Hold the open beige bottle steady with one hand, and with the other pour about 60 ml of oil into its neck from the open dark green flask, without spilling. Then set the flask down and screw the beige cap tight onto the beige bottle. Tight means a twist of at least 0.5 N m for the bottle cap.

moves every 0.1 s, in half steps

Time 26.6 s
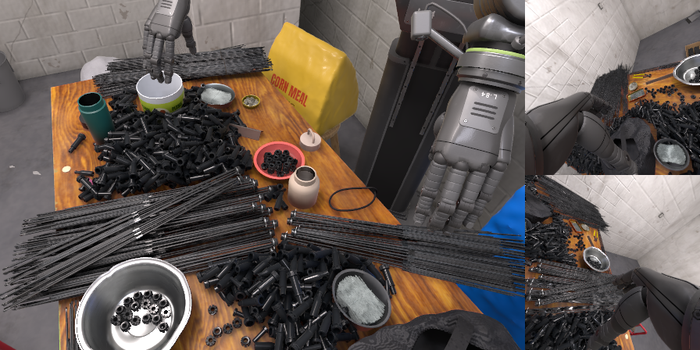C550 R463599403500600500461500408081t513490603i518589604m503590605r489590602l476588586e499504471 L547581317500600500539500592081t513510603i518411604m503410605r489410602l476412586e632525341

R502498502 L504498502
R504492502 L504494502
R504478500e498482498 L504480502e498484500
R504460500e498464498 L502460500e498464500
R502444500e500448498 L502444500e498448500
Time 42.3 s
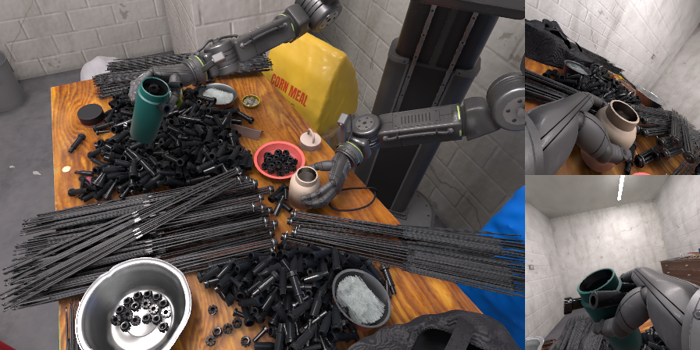C550 R445625403470539413411457512053t514506604i517571605m503572605r489571602l477563591e537611484 L524663382407535488487500599059t512496604i518425605m503423605r489423602l477426592e626617398

R581502460511458520500
R581502460511458520500
R581502462513458520500
R581500462513460520500
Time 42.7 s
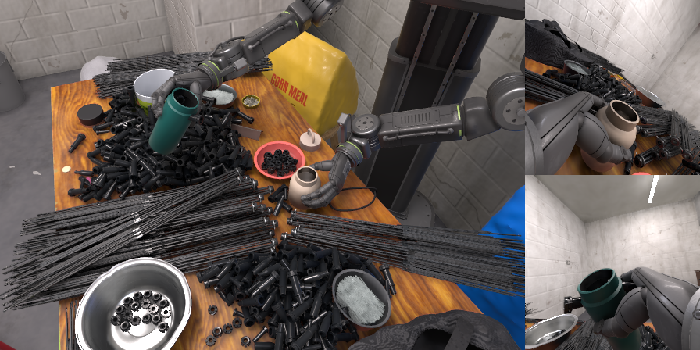C550 R459626396487543411417447486053t514506604i517571605m503572605r489571602l477563591e538609488 L524663382407535488487500599059t512496604i518425605m503423605r489423602l477426592e626617398

R581502460511460520500
R581500460512460518500
R581500460512458518500e474486511
R581500460513458520500e468486509
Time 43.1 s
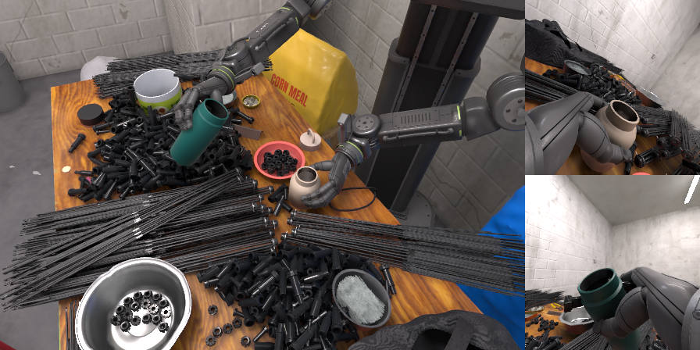C550 R473627389502550413429440464053t514506604i517571605m503572605r489570602l477563591e534606491 L524663382407535488487500599059t512496604i518425605m503423605r489423602l477426592e626617398

R581502458511458520500e462486505
R581500458511458520500e454482505
R581500458511460520500e446480503
R581500460511460520500e440478498
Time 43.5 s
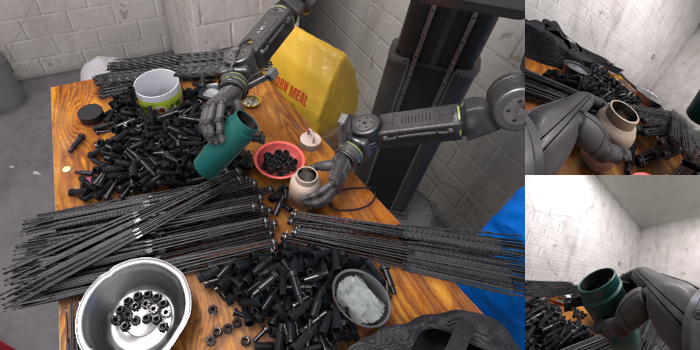C550 R487628382517557420448436444053t515506604i517571605m503572605r489570602l477563591e528603492 L524663382407535488487500599059t512496604i518425605m503423605r489423602l477426592e626617398

R581500460511460520500e434476492
R581504464509462524500e446484485
R579512470507466528500
R568522484501474532500
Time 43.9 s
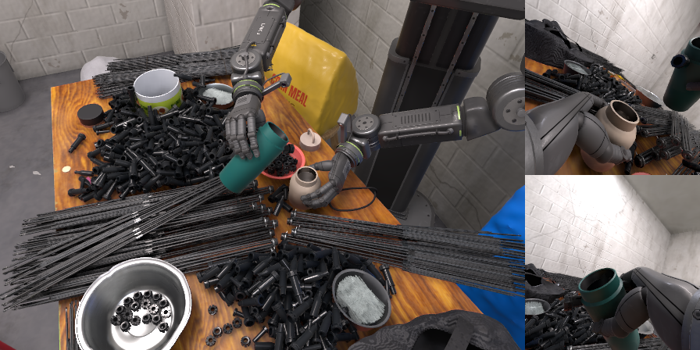C550 R501629375526565428470435430053t515506604i517571605m503572605r489570602l477563591e518600491 L524664382407535488487500599059t512496604i518425605m503423605r489423602l477426592e626617398

R554528495493484532500
R538528505491494528500
R528524507491498524500
R518516506494500516500
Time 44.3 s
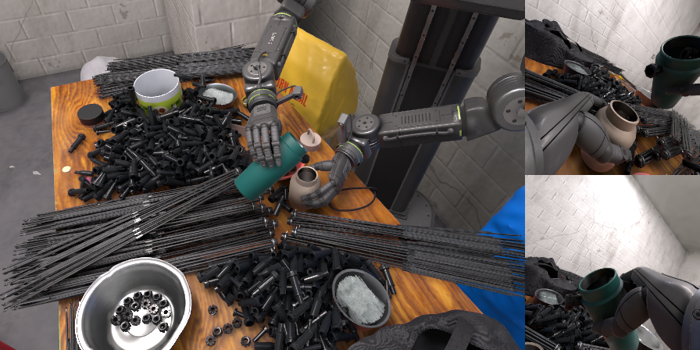C550 R509634375520566428487429431053t516506604i517571605m503571605r489570602l477563591e526605489 L524663382407535488487500599059t512496604i518425605m503423605r489423602l477426592e626617398

hold
hold
hold
hold
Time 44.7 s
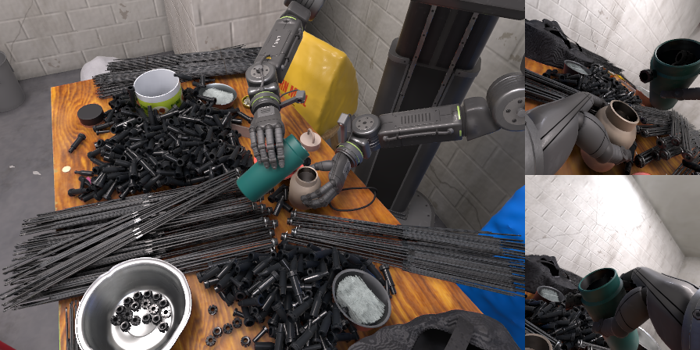C550 R510636375517566427489427432053t516506604i517571605m503571605r489570602l477563591e530606489 L524663382407535488487500599059t512496604i518425605m503423605r489423602l477426592e626617398

hold
Lt502452485l501503501
hold
hold
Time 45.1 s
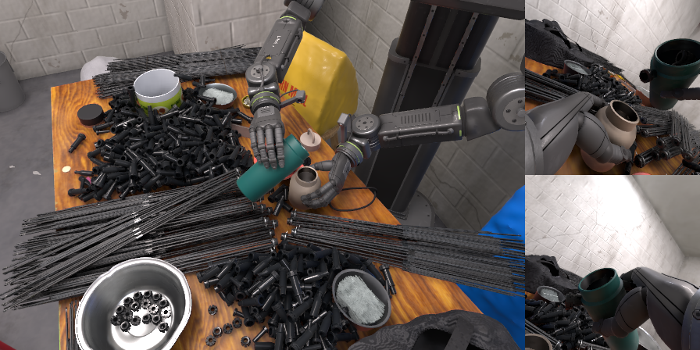C550 R510636375518566427489427432053t516506604i517571605m503571605r489570602l477563591e530606489 L524663382407535488487500599059t513496604i518425605m503423605r489423602l477426592e626617398

Ll501502500
hold
hold
hold
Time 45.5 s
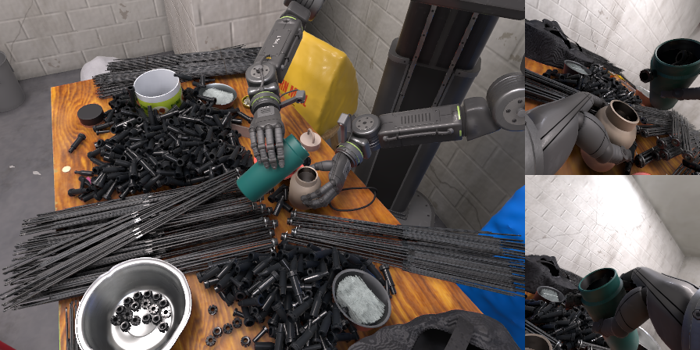C550 R510636375518566427489427432053t516506604i517571605m503571605r489570602l477563591e529606489 L524664382407535488487500599059t513496604i518425605m504423605r489423602l478426591e626617398

Ll500503501
hold
hold
hold
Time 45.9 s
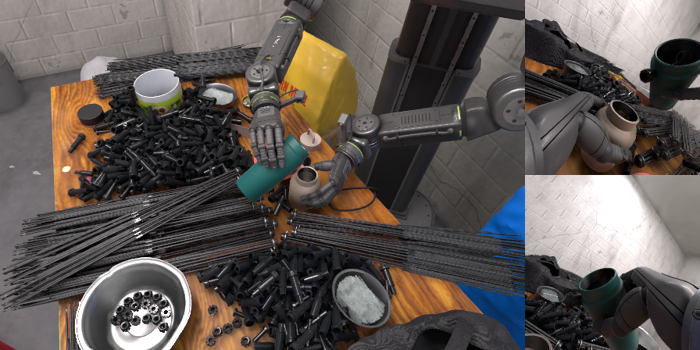C550 R510636375518566427489427432053t516506604i517571605m503571605r489570602l477563591e529606489 L524663382407535488487500599059t513496604i518425605m504423605r489423602l477426592e626617398

hold
hold
hold
hold
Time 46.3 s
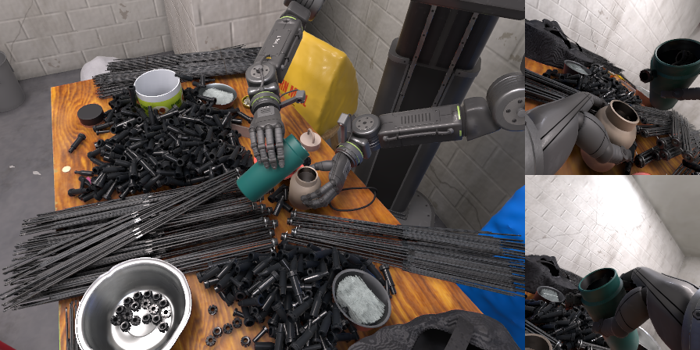C550 R510636375518566427489427432053t516506604i517571605m503571605r489570602l477563591e529606489 L524664382407535488487500599059t513496604i518425605m504423605r489423602l477426592e626617398

hold
hold
hold
hold
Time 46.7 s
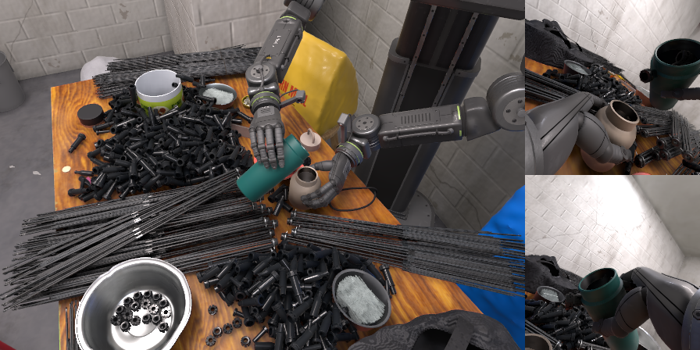C550 R510636375518566427489427432053t516506604i517571605m503571605r489570602l477563591e530606489 L524664382407535488487500599059t513496604i518425605m504423605r489423602l477426592e626617398

hold
hold
hold
hold
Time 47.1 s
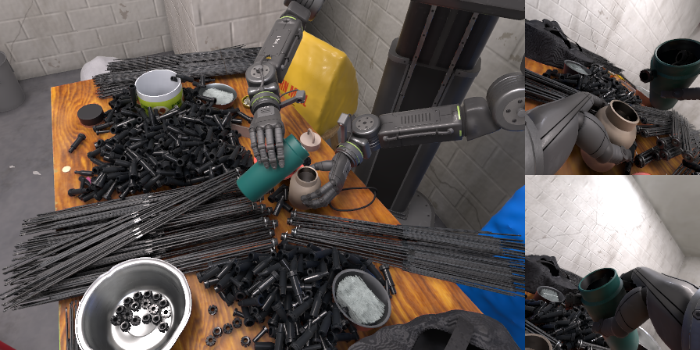C550 R510636375518566427489427432053t516506604i517571605m503571605r489570602l477563591e530606489 L524664382407535488487500599059t513496604i518425605m504423605r489423602l477426592e626617398

hold
hold
hold
hold
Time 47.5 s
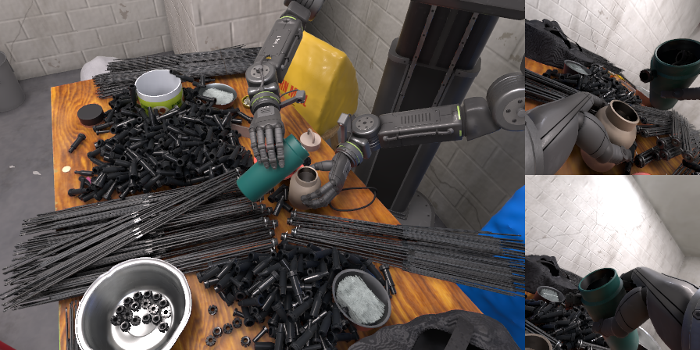C550 R510636375518566427489427432053t516506604i517571605m503571605r489570602l477563591e530606489 L524664382407535488487500599059t513496604i518425605m504423605r489423602l477426592e626617398

hold
hold
hold
hold
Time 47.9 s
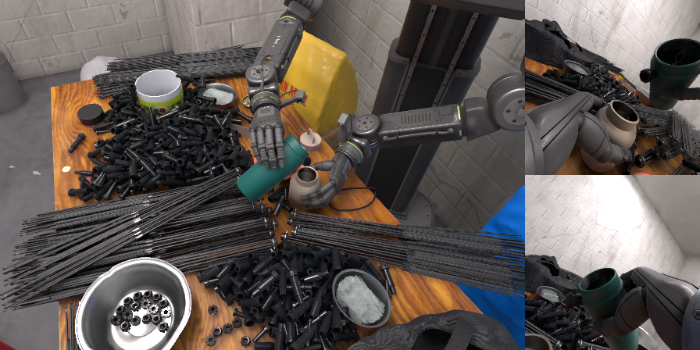C550 R510636375518566427489427432053t516506604i517571605m503571605r489570602l477563591e530606489 L524664382407535488487500599059t513496604i518425605m504423605r489423602l477426592e626617398

hold
hold
hold
hold
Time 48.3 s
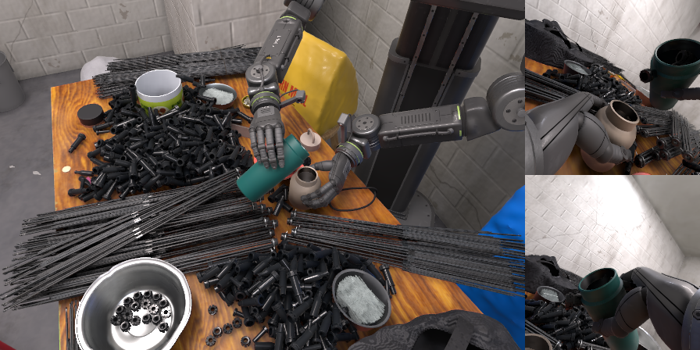C550 R510636375518566427489427432053t516506604i517571605m503571605r489570602l477563591e530606489 L524664382407535488487500599059t513496604i518425605m504423605r489423602l477426592e626617398

hold
hold
R502498502508498504500
R502496502516494508500
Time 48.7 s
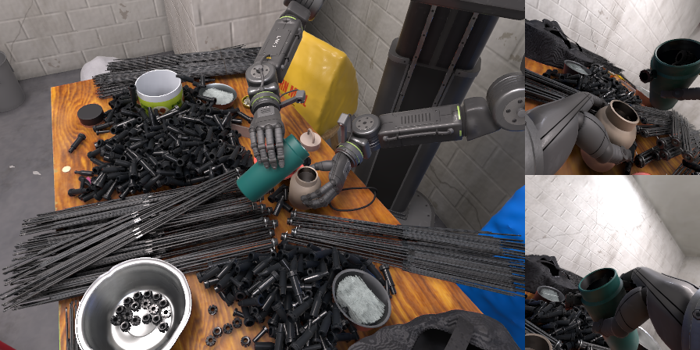C550 R510636375518566427489428431053t516506604i517571605m503571605r489570602l477563591e529606489 L524663382407535488487500599059t513496604i518425605m504423605r489423602l477426592e626617398

R500496502528490513500
R502494502534488515500
R506492500538486515500
R510492500538486515500
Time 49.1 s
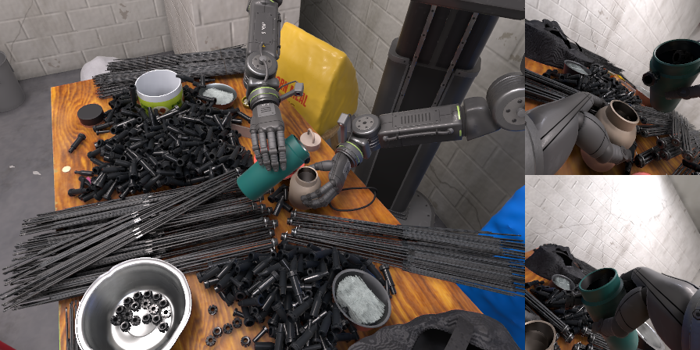C550 R510636375517580442499441419053t516506604i517571605m503571605r489570602l477563591e503590489 L524664382407535488487500599059t513496604i518425605m504423605r489423602l477426592e626617398

R504496504540488517500
R492500512541490519500
R484502516543492521500
R488502516543490519500
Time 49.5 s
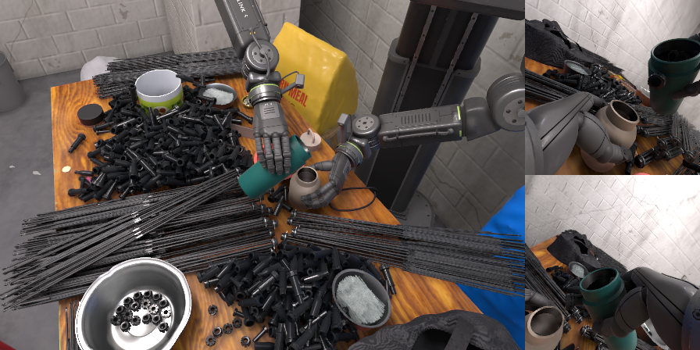C550 R510636376512592463509462408053t516506604i517571605m503571605r489570602l477563591e479565472 L524664382407535488487500599059t513496604i518425605m504423605r489423602l477426592e626617398

R494502512544488517500
R500502508542488515500
R504502506542486513500
R508502504542486513500
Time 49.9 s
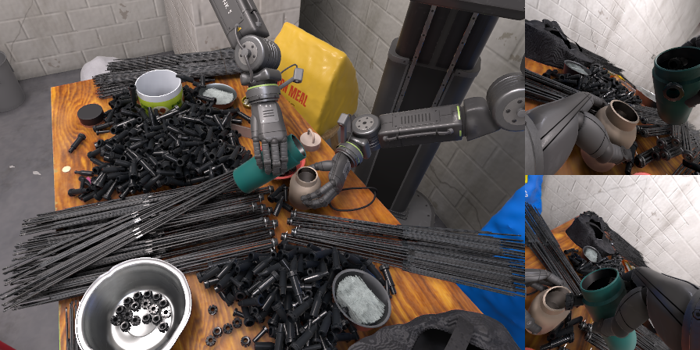C550 R508638379505599488517487402053t516506604i517571605m503571605r489570602l477563591e475558464 L524664382407535488487500599059t513496604i518425605m504423605r489423602l477426592e626617398

R508504504544486513500 Lr502509501l500502500
R508504502542486511500
R508504502538486509500
R508502502530490509500 Lr501508500l501503501
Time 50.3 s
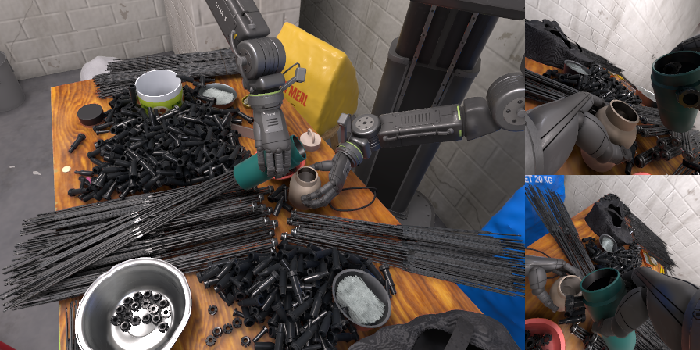C550 R509639380499599513525513404053t516506604i517571605m503572605r489570602l477563591e474559456 L524664382407535488487500599059t513496604i518425605m504423605r490423602l477426591e626617398

R506498502518494506500
hold
R502496500
hold
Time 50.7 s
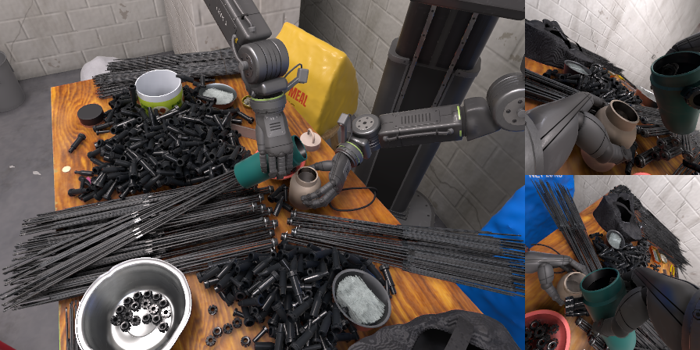C550 R509640381496598521527521406053t516506604i517571605m503572605r489570602l477563591e474560453 L524664382407535488487500599059t513496604i518425605m504423605r490423602l478426592e627617398

hold
hold
hold
hold
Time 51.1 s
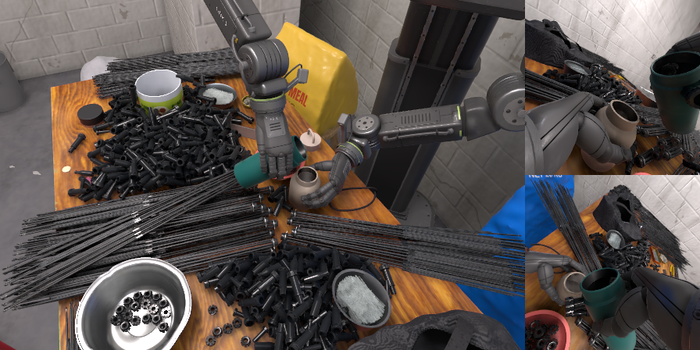C550 R509640381496598521527521406053t516506604i517571605m503572605r489570602l477563591e474560453 L524664382407535488487500599059t513496604i518425605m504423605r490423602l478426592e627617398

hold
hold
hold
hold
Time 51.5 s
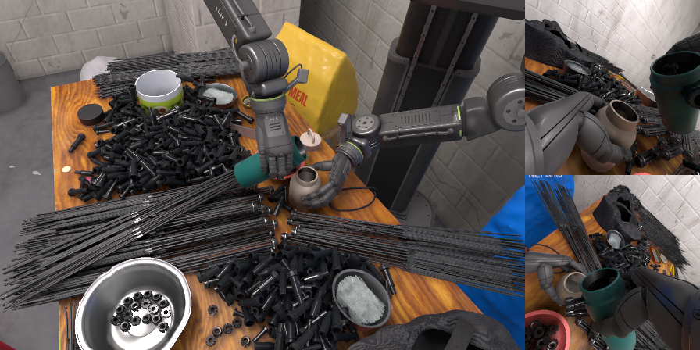C550 R509640381496598521527521406053t516506604i517571605m503572605r489570602l477563591e474560453 L524664382407535488487500599059t513496604i518425605m504423605r490423602l478426592e627617398

hold
hold
hold
hold
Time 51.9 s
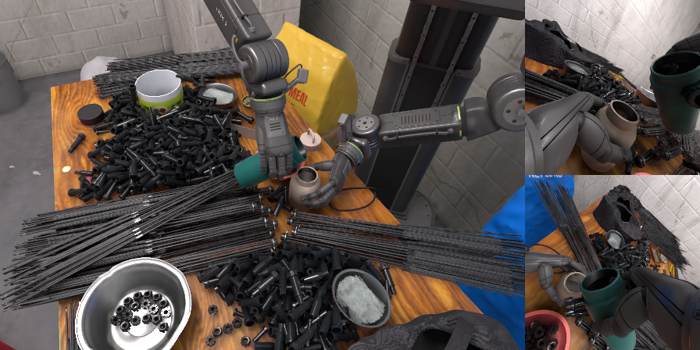C550 R509640381496598521527521406053t516506604i517571605m503572605r489570602l477563591e474560453 L524664382407535488487500599059t513496604i518425605m504423605r490423602l478426592e627617398

hold
hold
hold
hold
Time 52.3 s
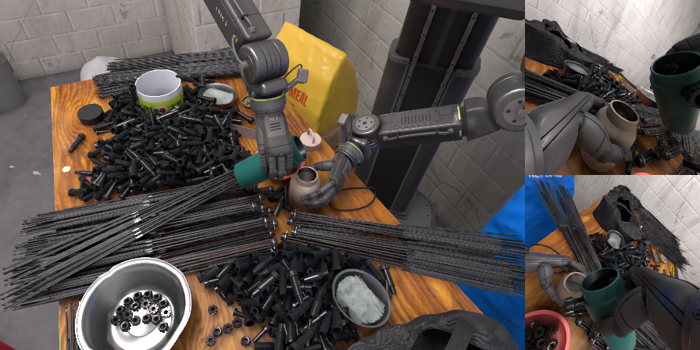C550 R509640381496598521527521406053t516506604i517571605m503572605r489570602l477563591e474560453 L524664382407535488487500599059t513496604i518425605m504423605r490423602l478426592e627617398

hold
hold
hold
hold
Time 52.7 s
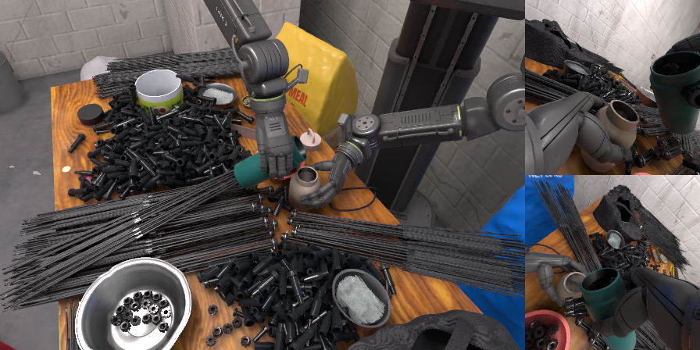C550 R509640381496598521527521406053t516506604i517571605m503572605r489570602l477563591e474560453 L524664382407535488487500599059t513496604i518425605m504423605r490423602l478426592e627617398

hold
hold
Ll500502501
hold
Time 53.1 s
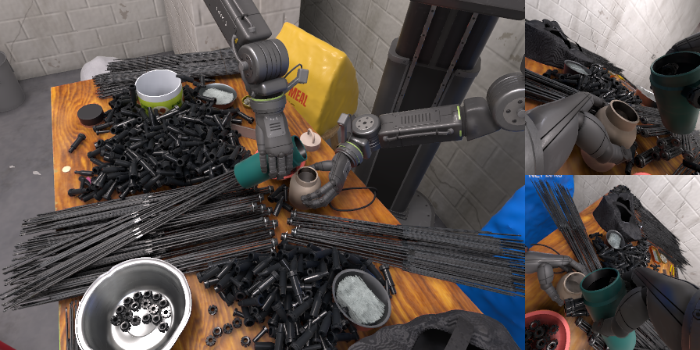C550 R509640381496598521527521406053t516506604i517571605m503572605r489570602l477563591e474560453 L524664382407535488487500599059t513496604i518425605m504423605r490423602l477426592e627617398

hold
Ll500501500
hold
hold
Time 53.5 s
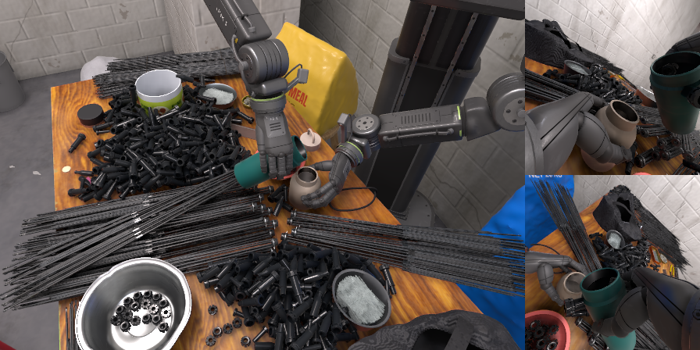C550 R509640381496598521527521406053t516506604i517571605m503572605r489570602l477563591e474560453 L524664382407535488487500599059t513496604i518425605m504423605r490423602l477426592e627617398

hold
hold
hold
hold
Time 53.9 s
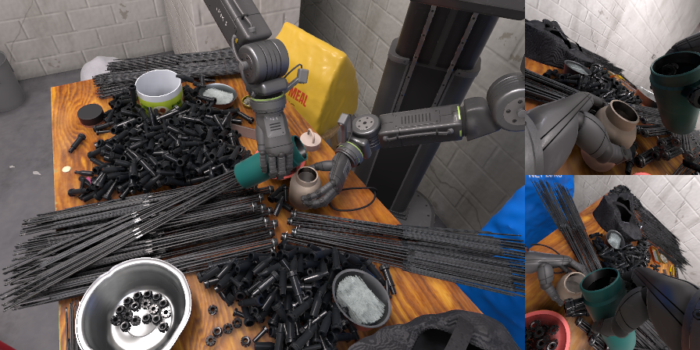C550 R509640381496598521527521406053t516506605i517571605m503572605r489570602l477563591e474560453 L524664382407535488487500599059t513496604i518425605m504423605r490423602l477426592e627617398

hold
hold
hold
hold
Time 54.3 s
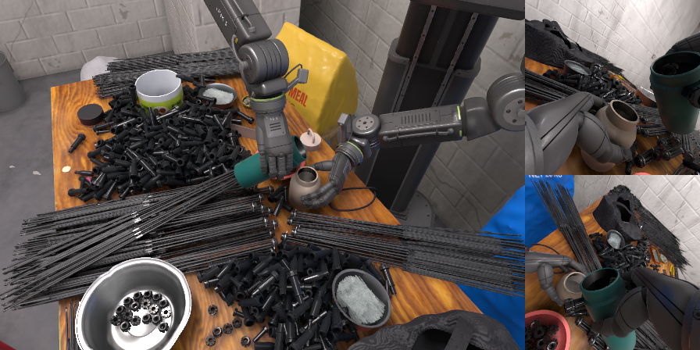C550 R509640381496598521527521406053t516506605i517571605m503572605r489570602l477563591e474560453 L524664382407535488487500599059t513496604i518425605m504423605r490423602l477426592e627617398

hold
hold
hold
R504500498502492512500e500500484
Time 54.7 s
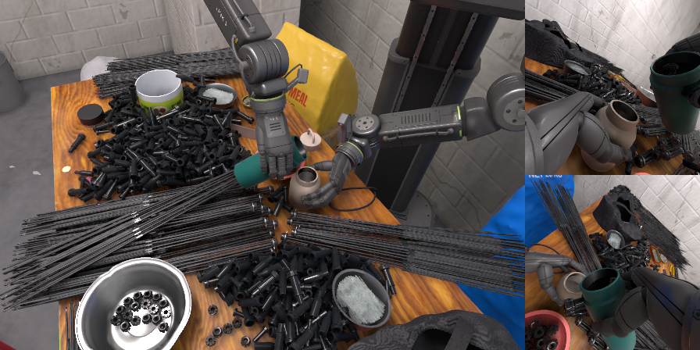C550 R509640381496598521527521406053t516506605i517571605m503572605r489570602l477563591e474560453 L524664382407535488487500599059t513496604i518425605m504423605r490423602l477426592e627617398

R508504496501486522500
R510508494501482530500
R512510496501484532500
R512514498499488534500
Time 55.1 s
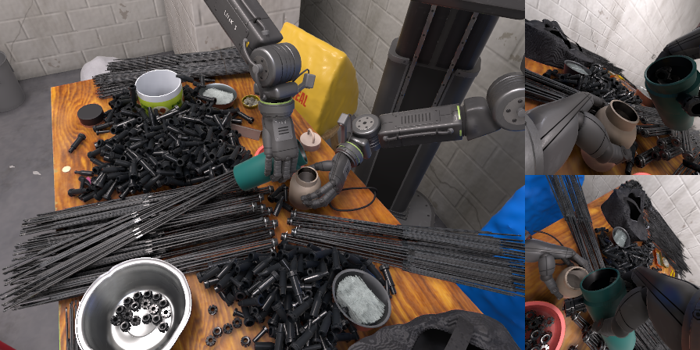C550 R510641380481596521532526409053t516506605i517571605m503572605r489570602l477563591e474562449 L524664382407535488487500599059t513496604i518425605m504423605r490423602l477426592e626617398

R512516498497492536500
R510514500495496530500
R508508500495498520500
R506504500498500512500
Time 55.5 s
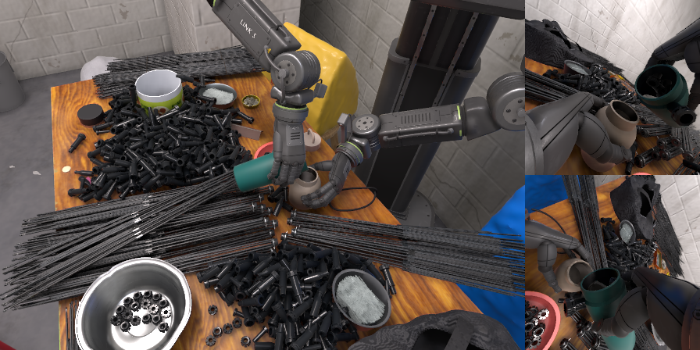C550 R510644379464591519530530410053t516506605i517571605m503572605r489570602l477563591e476566445 L524664382407535488487500599059t513496604i518425605m504423605r490423602l477426592e626617398

R506504502498500510500
R504504502498500510500
R504504502498500510500
R504502500498500510500
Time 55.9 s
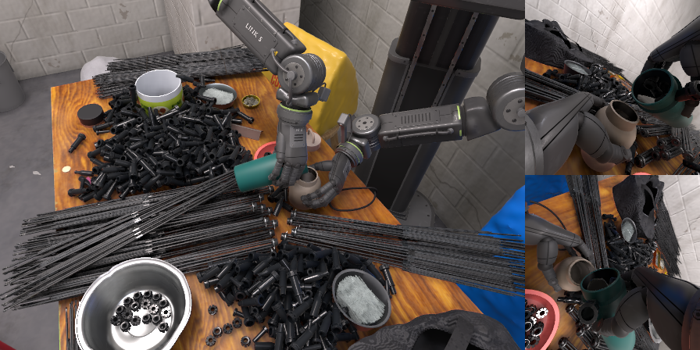C550 R510645380459590518528531409053t516506605i517571605m503572605r489570602l477563591e476567444 L524664382407535488487500599059t513496604i518425605m504423605r490423602l477426592e626617398

R506500500498500510500
R506496500498500512500
R504494502498500512500
R504492502498500510500
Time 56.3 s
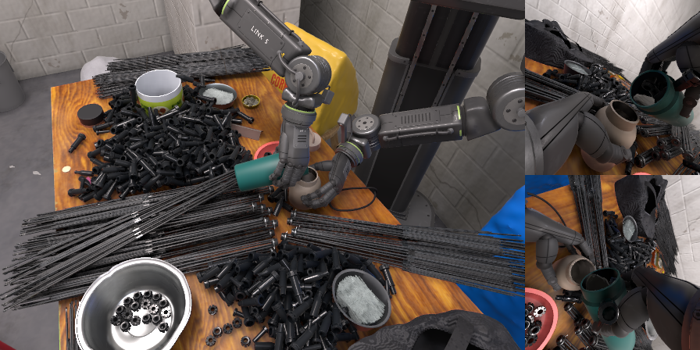C550 R511645379454587517526531409053t516506605i517571605m503572605r489570602l477563591e477569443 L524664382407535488487500599059t513496604i518425605m504423605r490423602l477426592e626617398

R504492500498500510500
hold
hold
hold
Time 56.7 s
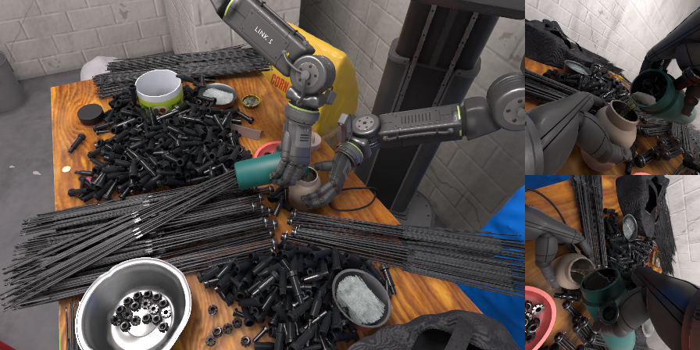C550 R511645379451586516525532408053t516506605i517571605m503572605r489570602l477563591e477569442 L524664382407535488487500599059t513496604i518425605m504423605r490423602l477426592e626617398

hold
hold
hold
hold
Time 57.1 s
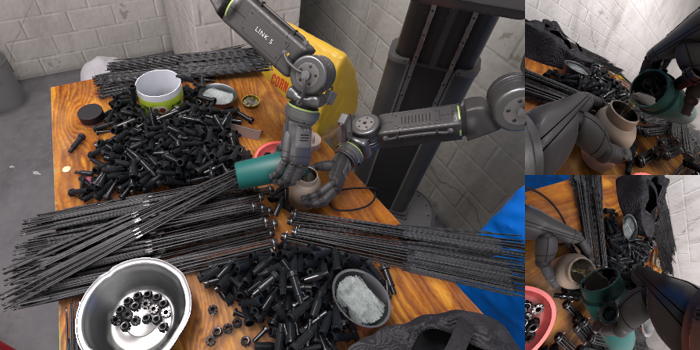C550 R511645379451586516525532409053t516506605i517571605m503572605r489570602l477563591e477569442 L524664382407535488487500599059t513496604i518425605m504423605r490423602l477426592e626617398

hold
hold
hold
hold
